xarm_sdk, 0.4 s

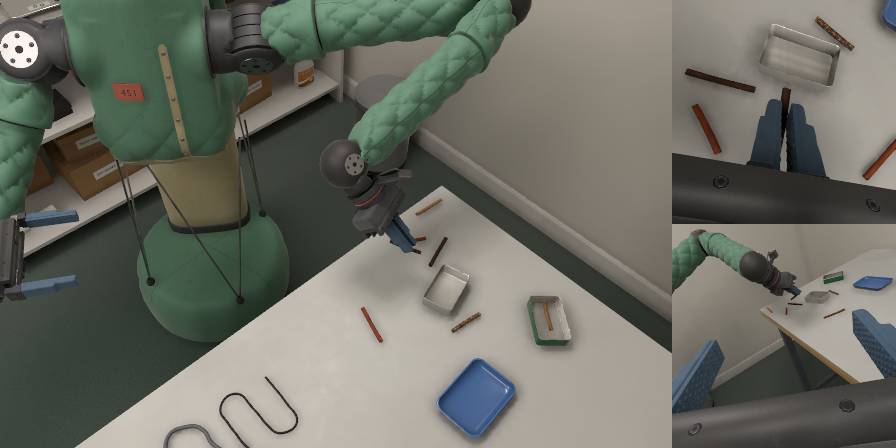R 655 -51 260, -14 99 -7, 99 13 -10, 110. L 580 513 89, 37 56 -74, 83 -55 0, 7. Camera 1217 294 949, -63 8 -77, 12 99 0
right.set_servo_cartesian([654.9, -51.2, 260.3, -124.6, -82.7, 42.3])
right.set_gripper_position(850)
left.set_servo_cartesian([579.6, 512.8, 88.6, -180.0, -42.2, 56.5])
left.set_gripper_position(52)

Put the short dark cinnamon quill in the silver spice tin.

right.set_servo_cartesian([655.2, -50.9, 260.0, -124.6, -82.8, 42.3])
left.set_servo_cartesian([590.0, 529.6, 88.7, -180.3, -42.1, 38.5])
left.set_gripper_position(54)
